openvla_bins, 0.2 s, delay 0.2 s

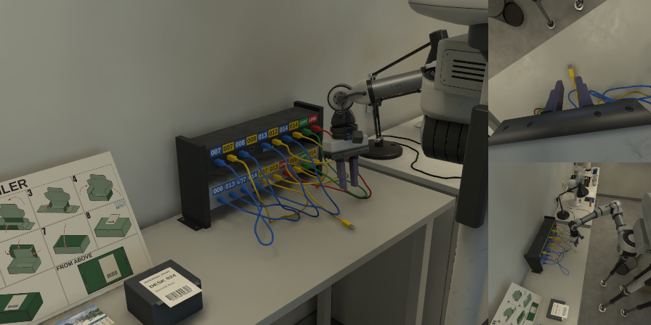R 271 53 1353, 12 97 19, -91 19 -38, 24. Camera 1457, -3 -93 -38

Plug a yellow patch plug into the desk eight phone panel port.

128 144 134 128 128 128 55
